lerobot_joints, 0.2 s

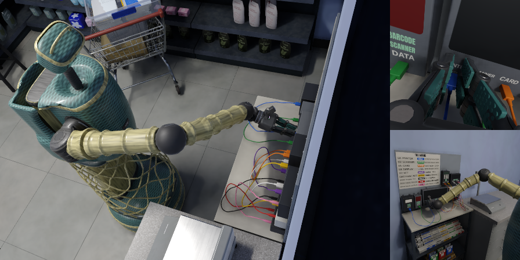R joints 109 -5 50 82 35 64 121, 946 215 97, 95 -1 -32, -1 -100 1, 15. Torso joints 653. Base. Camera 1036 -681 1503, -31 46 -83, 92 35 -15
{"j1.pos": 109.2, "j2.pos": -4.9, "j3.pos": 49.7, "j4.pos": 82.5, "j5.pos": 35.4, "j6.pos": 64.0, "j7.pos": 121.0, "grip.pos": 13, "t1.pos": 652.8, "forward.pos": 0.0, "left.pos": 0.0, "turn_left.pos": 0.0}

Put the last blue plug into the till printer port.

{"j1.pos": 108.9, "j2.pos": -5.0, "j3.pos": 49.6, "j4.pos": 81.9, "j5.pos": 35.0, "j6.pos": 63.7, "j7.pos": 121.1, "grip.pos": 0, "t1.pos": 652.7, "forward.pos": 0.1, "left.pos": 0.0, "turn_left.pos": 0.0}
